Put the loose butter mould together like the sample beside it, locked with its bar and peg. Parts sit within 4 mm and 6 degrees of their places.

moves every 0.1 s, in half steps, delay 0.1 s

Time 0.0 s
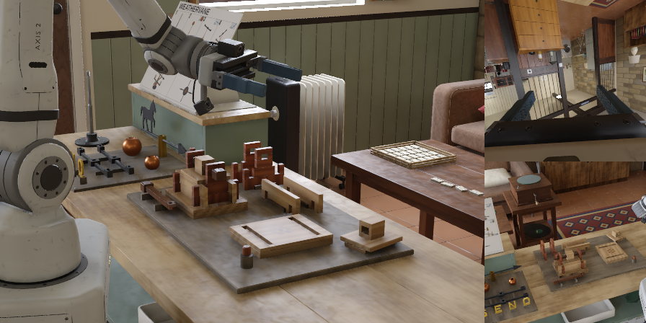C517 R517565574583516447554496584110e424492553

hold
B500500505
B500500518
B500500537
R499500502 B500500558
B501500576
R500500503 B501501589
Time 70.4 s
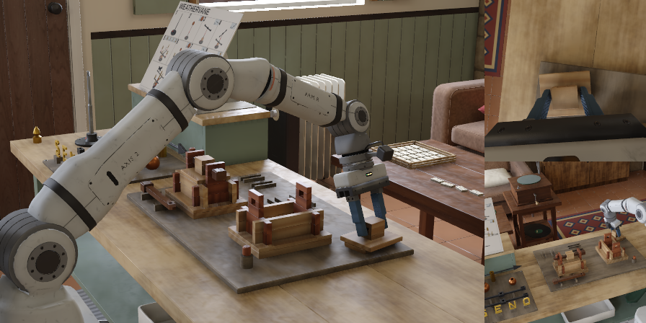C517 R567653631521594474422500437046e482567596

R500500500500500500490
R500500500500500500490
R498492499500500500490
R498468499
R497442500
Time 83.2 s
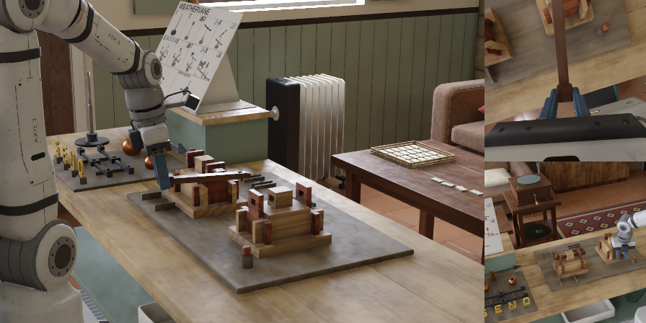C517 R462626622516599506527501404025e413527546

R512556446498474499500
R508560471498486499500
R503548487
R500528497
R500508500500500500500
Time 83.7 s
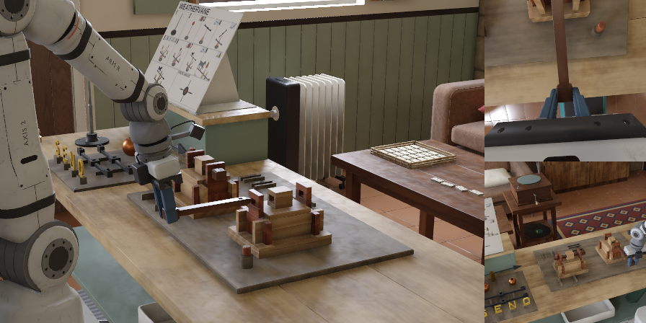C517 R465638610515599508545501410025e411527544

R500500500
hold
R500500500500500500506
R505498504
R508498506
R511498506
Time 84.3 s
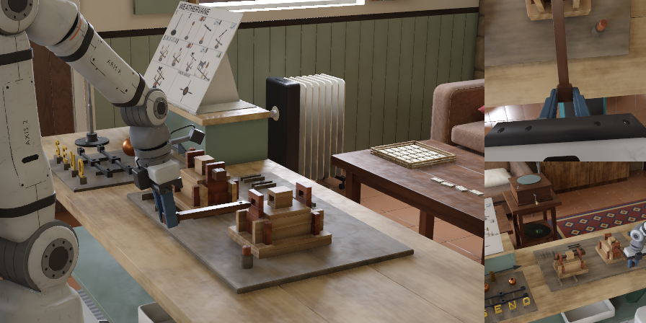C517 R465639610515599508545501411025e412527545

R511498506
R511498506
R511500506
R511500506
R511500506
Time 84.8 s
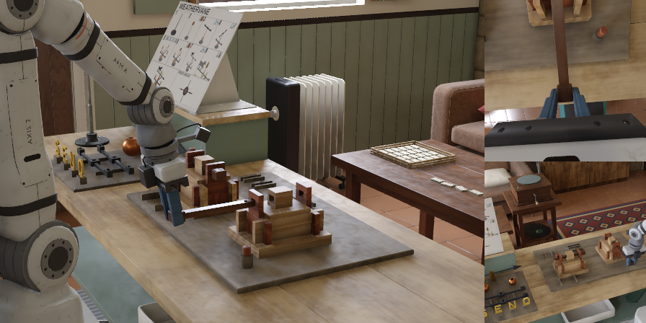C517 R468639612515599508545501411025e414527547

R511500506
R508500503
hold
hold
hold
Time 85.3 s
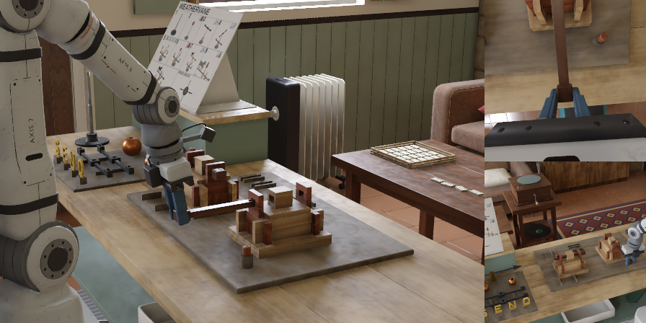C517 R470639613515599508545501411025e415527549

R515500507
R531498516
R541500522
R540500521
R541500519
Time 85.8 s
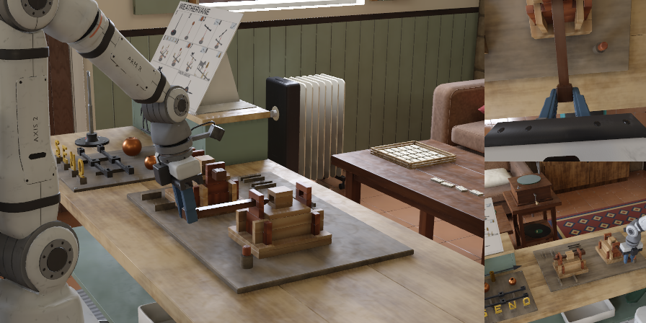C517 R475639615515599508545501411025e418527553

R541498519
R540498521
R540500521
R540500521
R540500521
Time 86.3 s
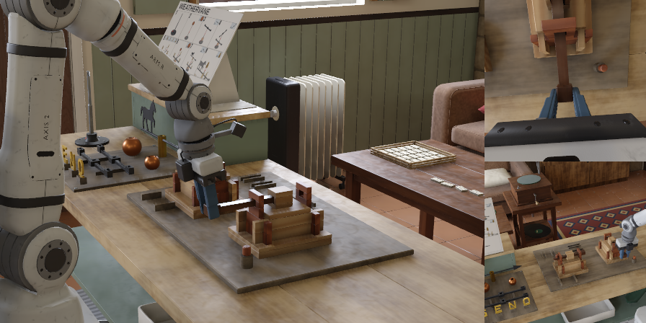C517 R485639620515599508545501411025e425528560

R540498521
R541500519
R541500519
R538500519
R537498518
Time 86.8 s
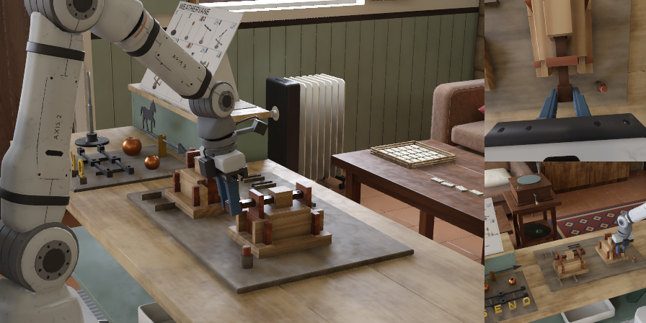C517 R496639626515599508545501411025e432530567

R532500517498500499500
R520500510
hold
R497500498
R494500495
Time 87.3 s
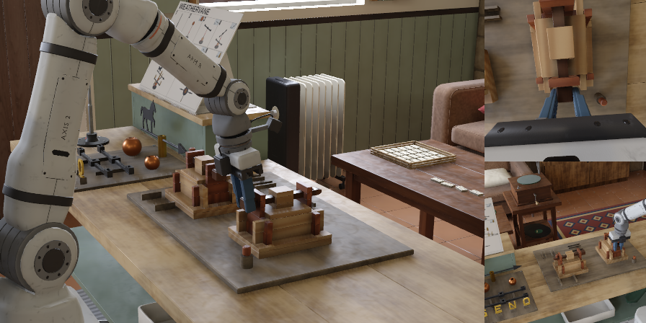C517 R502639629515599508545500411025e437531570

hold
hold
hold
R500498500500500500519
hold
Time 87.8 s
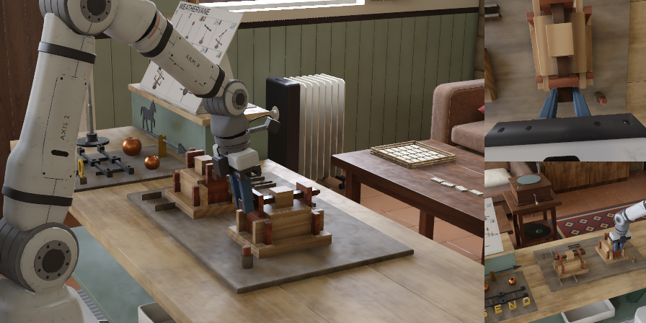C517 R501639629515599508545500411025e436531570

hold
hold
hold
hold
R500496500
R500476500
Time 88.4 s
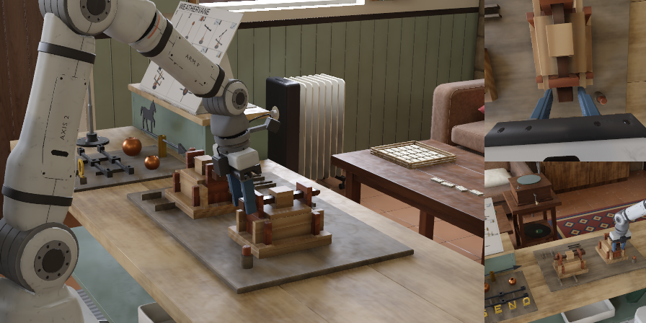C517 R501639629515599508545500411044e436531570

R499454494501502498500
R500448470502510494500
R501458443503518490500
R502488418505524486500
R503516408506528482500
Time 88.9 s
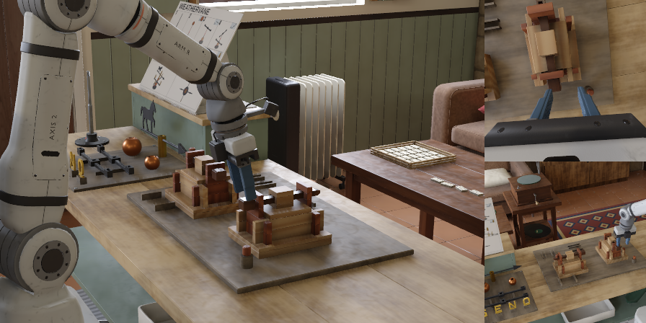C517 R502629621521597508537500407044e430529563

R502544416505526484500
R500556434504520488500
R501556460502512494500
R501546483501506496500
R501526496
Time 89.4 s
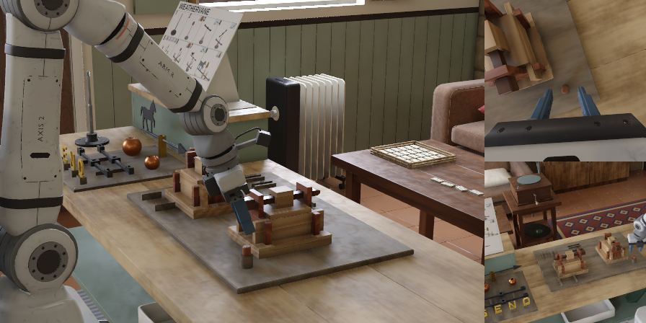C517 R502641604532594507520501402044e424527556

R498510499
hold
hold
R504520505
R507538508499500502500
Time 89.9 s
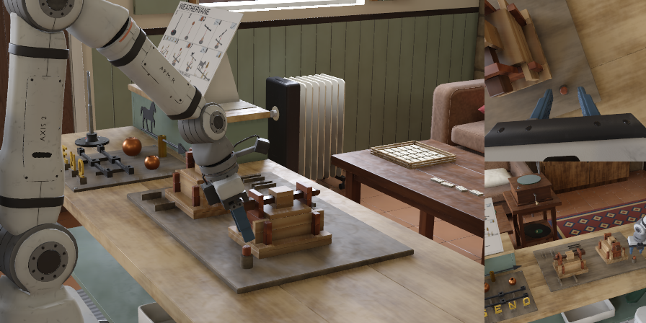C517 R502643604533594507520500402044e426528558

R507544508
R505536504
R503522500
hold
R498500499
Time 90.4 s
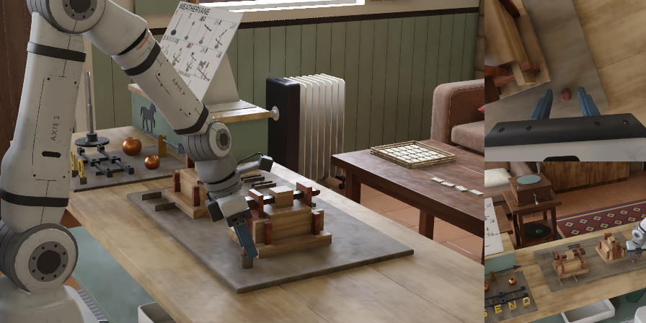C517 R503652605532594506519500402044e433529563

hold
R500500500500500500460
R500500500500500500460
R500500500500500500460
hold
R500500500500500500465
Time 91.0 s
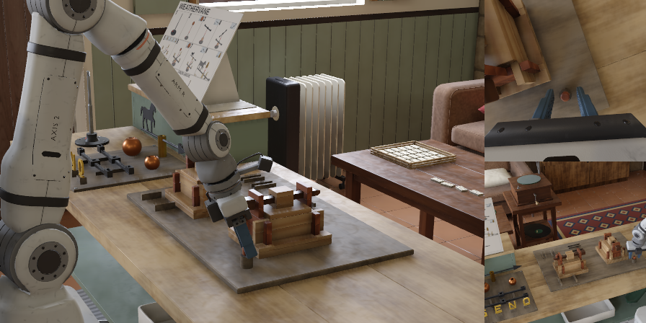C517 R503652605533594506519500402035e433529563

hold
hold
hold
R500496500
R500474500
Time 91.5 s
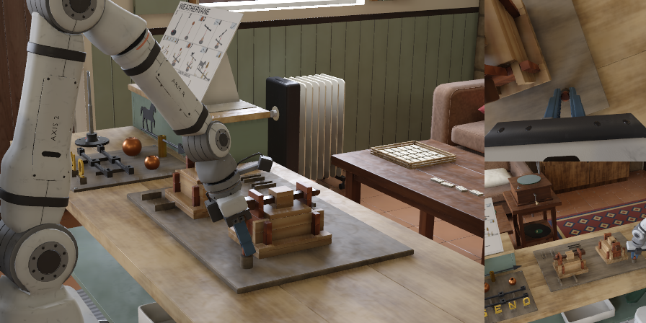C517 R503652605532594506519500402014e433529563

R502450501
R508432509
R520426520500496500500
R533432539500492500500
R545442553500490500500
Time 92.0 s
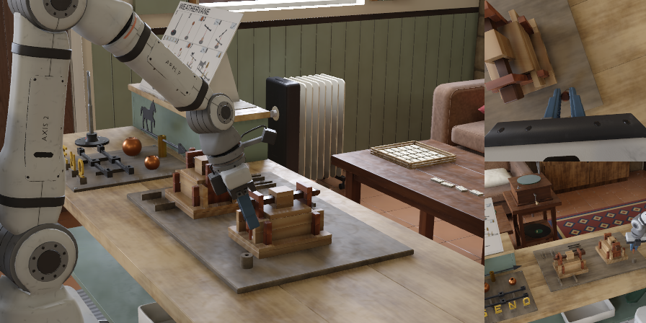C517 R506638608532594507521500402014e427528559

R555454566500490500500
R562462573500488500500
R566470579500486500500
R567474580501484498500
R567476580501486498500
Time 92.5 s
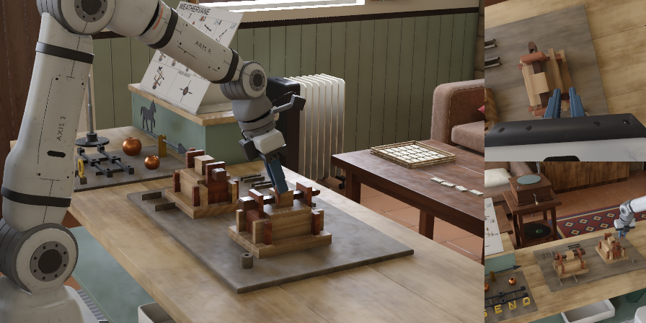C517 R521627626531595510532500405014e436530566

R568476578501486498500
R567484577502486501500
R560492572502486501500
R544506554501490498500
R527518534501494498500
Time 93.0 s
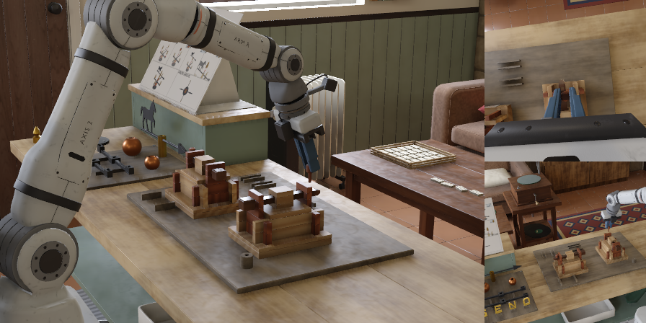C517 R538623645529595515543501410014e451538579

R512514514
hold
hold
hold
R498500499
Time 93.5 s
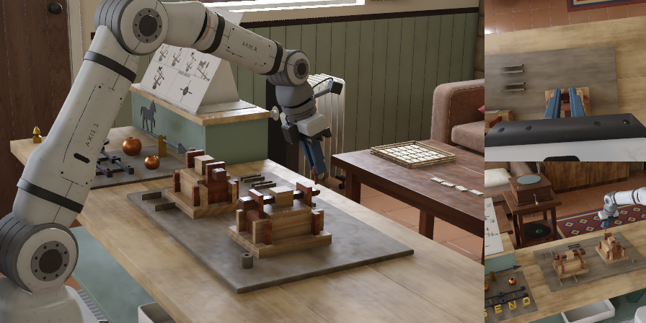C517 R540625648529594516545501411014e455541583

R495502496
R492502494
R491504493499500502500
R489504494
R491506495499500502500
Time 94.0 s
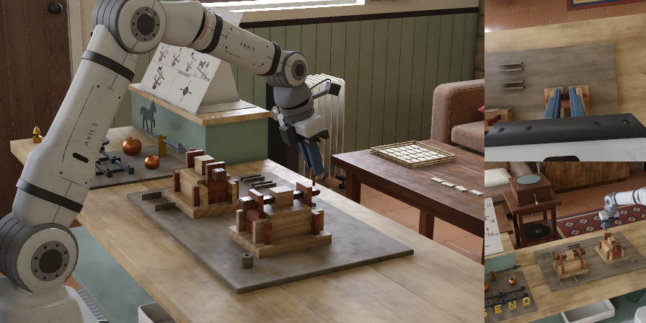C517 R538626647528595515545501411014e454540582

R494506498
R497510498
R498512499
R500512500
R500512500
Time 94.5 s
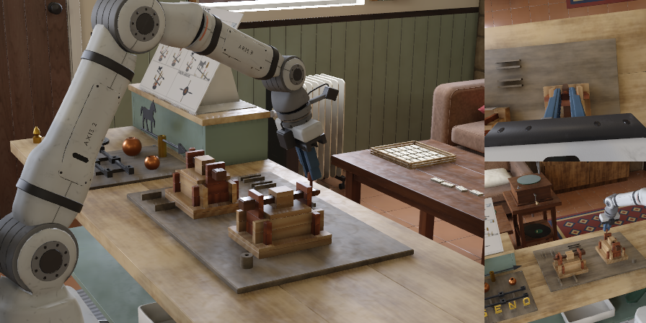C517 R537628647528595515545501411014e454540582

R500512500
R500512500
R500512500
R500512500
R500510500
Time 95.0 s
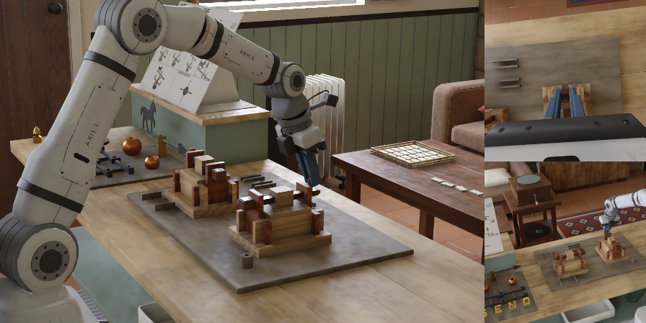C517 R537632647528595515545501411014e455540583

R500510500
hold
hold
hold
hold
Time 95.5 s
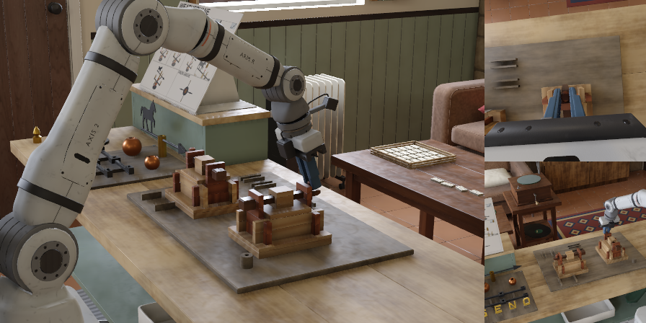C517 R537633647528595515545501411014e455541583

R500500500500500500530
hold
hold
hold
hold
hold
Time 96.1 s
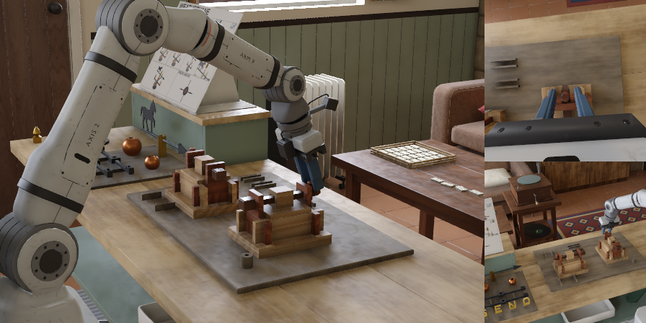C517 R537633647528595515545501411037e455541583

hold
hold
R500488500
R500468500
R495446496
R489432491
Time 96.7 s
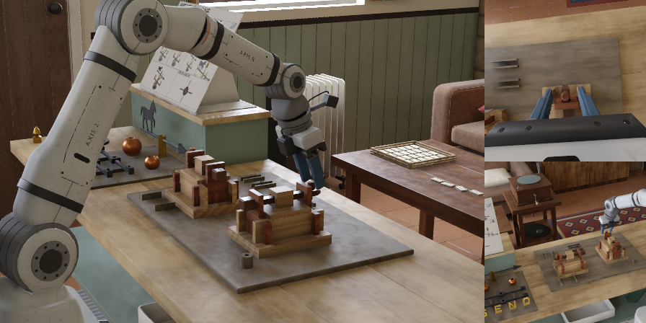C517 R537631647528595515545501411044e455540583

R477426484
R467420477
R459420471
R459424468
R465438473
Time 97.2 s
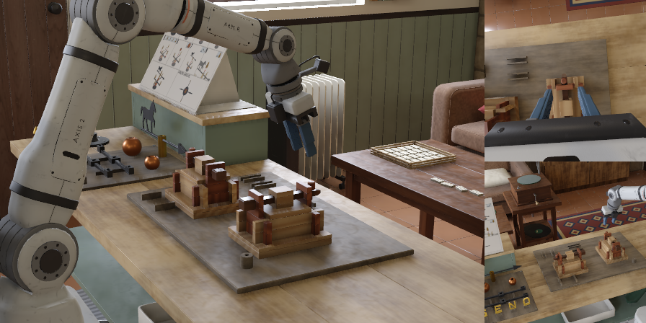C517 R531612642528595515545501411044e445534575

R475454480
R486472489
hold
R500496500
R500500500
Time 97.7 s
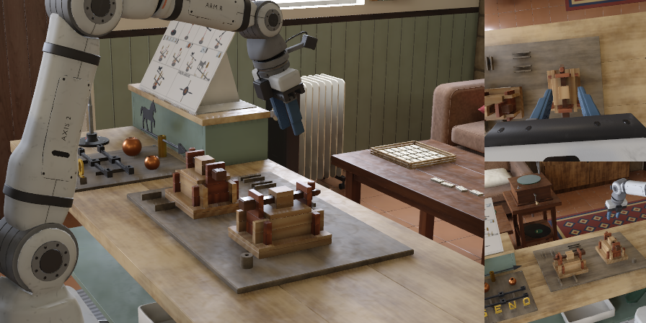C517 R525601638528595515545501411044e439531570

hold
hold
hold
hold
hold
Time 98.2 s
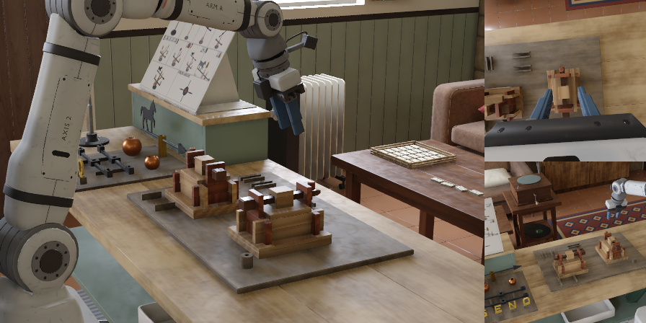C517 R525601638528595515545501411044e439531570

hold
hold
hold
hold
hold
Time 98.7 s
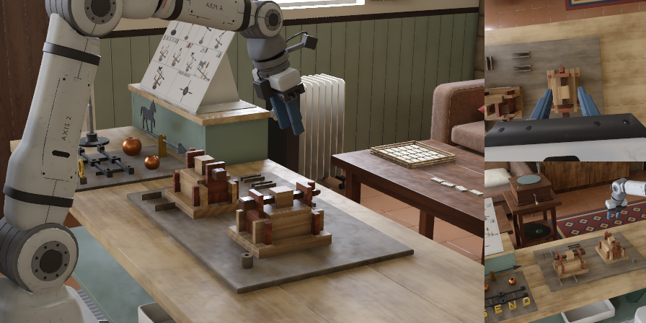C517 R525601638528595515545501411044e439531570

done
